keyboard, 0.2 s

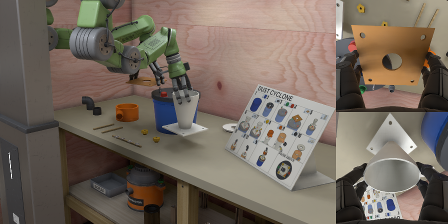R 73 381 1627, 31 95 -2, 14 -3 99, 94, tips 18 -55 147, 18 54 147, -18 57 147, -18 -57 147. L -98 358 1848, 1 100 4, -86 -1 51, 126, tips 18 76 145, 18 -75 145, -18 -75 145, -18 76 145. Base. Camera 594, 0 27 96, 100 0 0

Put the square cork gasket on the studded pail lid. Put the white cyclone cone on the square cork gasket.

R> x15 L> d47 r5 w5 e1 x6
